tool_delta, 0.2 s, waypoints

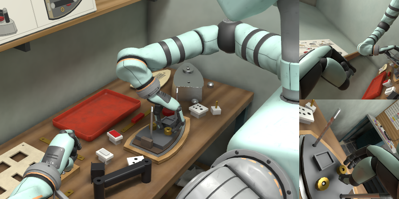R 64 593 914, 0 100 0, 98 0 -22, 23, tips 12 21 104, 21 56 105, 5 57 105. L -134 484 665, 18 53 83, -12 85 -51, 0, tips 18 -37 67, 15 -39 104, 5 -37 62. Base. Camera 650, 1 49 87, 100 -3 0

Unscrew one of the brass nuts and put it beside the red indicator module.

R501500500501500555500t500500500i500500500m500499500 L500500500t500500500i500499501m500500500
